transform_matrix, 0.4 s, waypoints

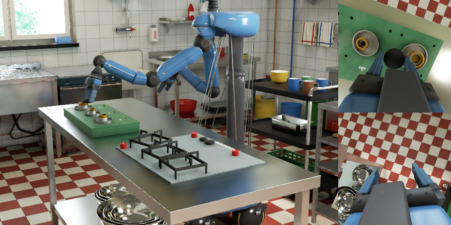R 397 -368 35, 51 -25 -82, -43 -90 0, 94. L 719 425 122, 26 23 -94, 65 -76 -1, 57. Base. Camera -47 2979 650, 12 -97 -23, -99 -12 -1
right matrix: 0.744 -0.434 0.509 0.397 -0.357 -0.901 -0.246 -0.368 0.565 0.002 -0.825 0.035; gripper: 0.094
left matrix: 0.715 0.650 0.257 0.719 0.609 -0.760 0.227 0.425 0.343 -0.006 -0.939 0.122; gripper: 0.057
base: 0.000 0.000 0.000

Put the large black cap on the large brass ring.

right matrix: 0.744 -0.433 0.509 0.396 -0.357 -0.901 -0.246 -0.368 0.565 0.001 -0.825 0.035
left matrix: 0.733 0.625 0.267 0.765 0.586 -0.780 0.220 0.380 0.346 -0.005 -0.938 0.123; gripper: 0.047
